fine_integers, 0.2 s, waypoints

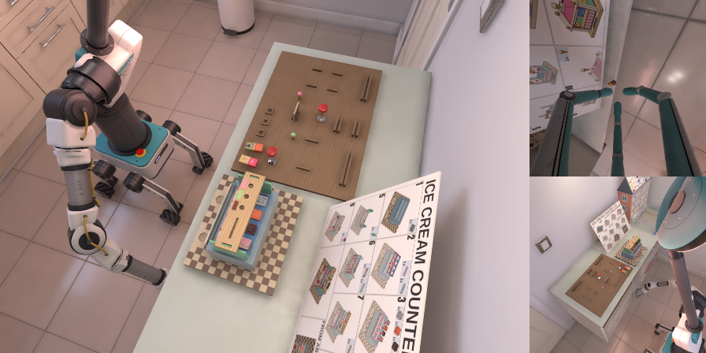R 624 -331 135, 34 35 -87, -93 23 -27, 24, tips 0 -18 199, 16 9 200, -16 9 200. Base. Camera 949 -546 1615, -22 43 -88, 92 39 -4
62445,-33067,13471,-16849,20291,727,2393,0,-1816,19947,1566,918,19978,-1628,939,19959,0,0,0

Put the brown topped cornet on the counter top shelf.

64608,-32418,10546,-16615,19452,230,2388,0,-1790,19975,1545,907,19973,-1635,943,19954,-60,0,-2
